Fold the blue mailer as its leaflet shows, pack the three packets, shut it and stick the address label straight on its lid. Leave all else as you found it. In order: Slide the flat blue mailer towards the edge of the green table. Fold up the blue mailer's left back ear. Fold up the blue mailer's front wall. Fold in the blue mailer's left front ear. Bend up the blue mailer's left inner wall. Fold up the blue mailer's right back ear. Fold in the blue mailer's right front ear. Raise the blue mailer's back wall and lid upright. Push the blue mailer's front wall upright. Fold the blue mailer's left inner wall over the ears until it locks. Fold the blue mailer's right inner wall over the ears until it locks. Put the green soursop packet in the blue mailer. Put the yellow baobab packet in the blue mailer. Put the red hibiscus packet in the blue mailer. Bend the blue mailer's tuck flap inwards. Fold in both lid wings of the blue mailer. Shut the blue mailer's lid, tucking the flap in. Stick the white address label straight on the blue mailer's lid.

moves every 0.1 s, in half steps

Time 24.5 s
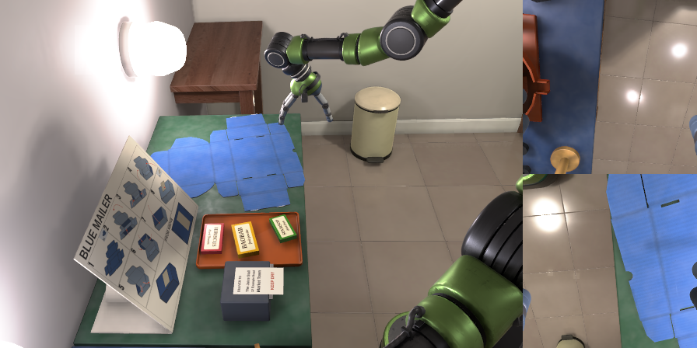C540 R525695551500600500400500503126t500425646i512574647m488574647e581614514 L521678289500600500600500497126t500575645i512426647m488426647e572604339

R503498501 L503498501
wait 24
R470496492512516516500 L461504521487484517500
R437492484524534530500 L420508542473470532500
R413484474531548542500 L391510564465454546500
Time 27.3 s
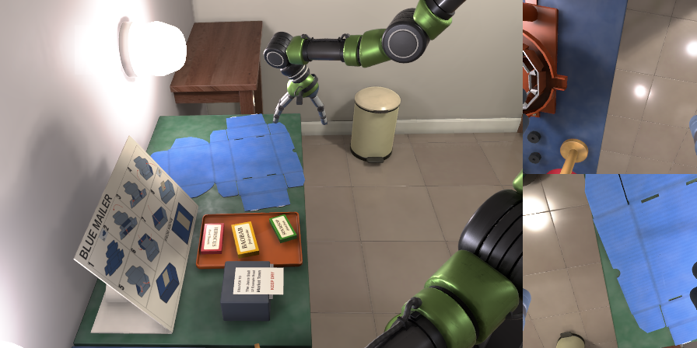C540 R519695550491599509401490513126t500425646i512574647m488574647e582615512 L513679293491599491599510506126t500575645i512426647m488426647e572606342

R407476469531556545500 L387504576467448550500
R415470462525560546500 L395496585472442551500
R424464457519562544500 L406488592479440552500
R433460449512564544500 L421484602488436551500
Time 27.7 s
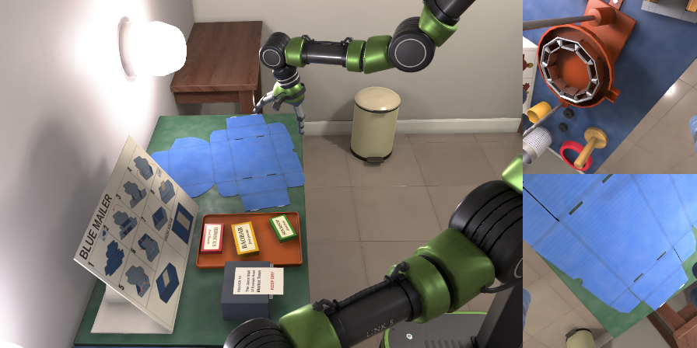C540 R504690544473592529417463541126t500425646i512574647m488574647e584618506 L495679306470590468585540533126t500575645i512426647m488426647e574612353

R442456444506566543500 L434480608495434551500
R451454436499568542500 L449480618504432546500
R460454431493568539500 L462478624512430544500
R468454421486568536500 L476480633521430539500
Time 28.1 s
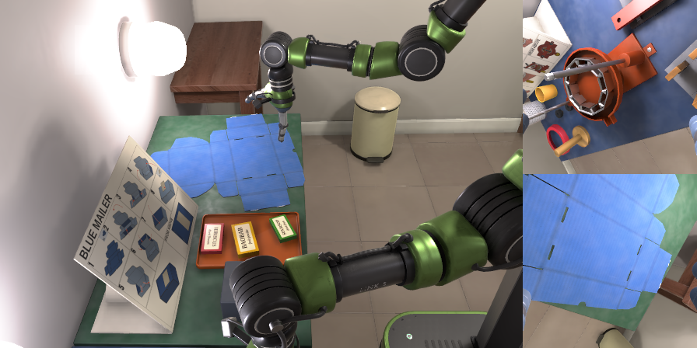C540 R495682534466585541449447568126t500425646i512574647m488574647e588621500 L486675325462582456553558562126t500575645i512426647m488426647e580618363

R475456415482568532500 L489480639526430536500
R485454407475568529500 L502480645534432531500
R492456400470568527500 L513480652540434525500
R499454392463566524500 L523480658546436519500
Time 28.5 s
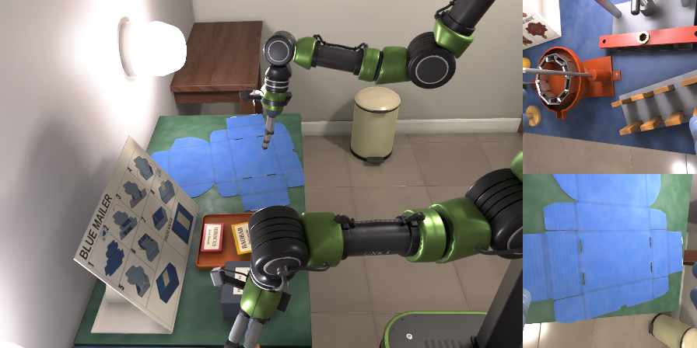C540 R492675518469585542488452587126t500425646i512574647m488574647e592623496 L485672349465584457514550586126t500575645i512426647m488426647e587622371

R506458392460560519500 L532482653548440514500
R507468422469542514500 L527488609535458508500
R505484458 L517494560521478504500
hold
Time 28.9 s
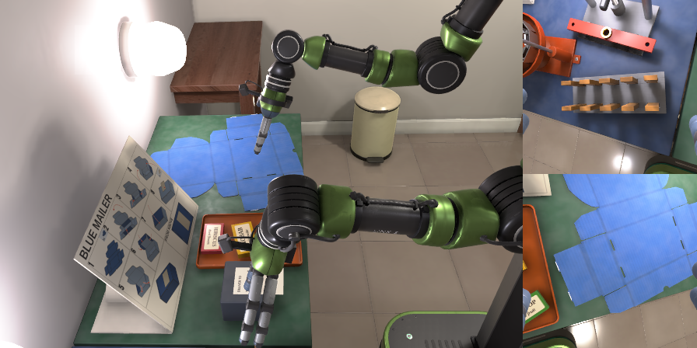C540 R493670506471589535512467594126t500425646i512574647m488574647e596625493 L489670367470589466492533594126t500575645i512426647m488426647e593625376

hold
hold
R503498501500500500500
hold
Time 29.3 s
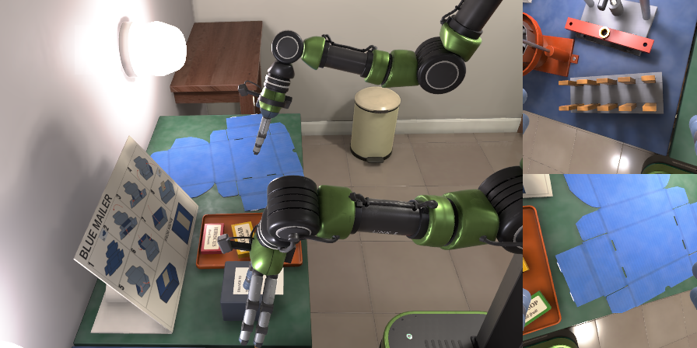C540 R492670506471589535513467594126t500425646i512574647m488574647e596625493 L489671367470589467491532594126t500575645i512426647m488426647e593625376

R504498500
L504498500
L504496500
hold
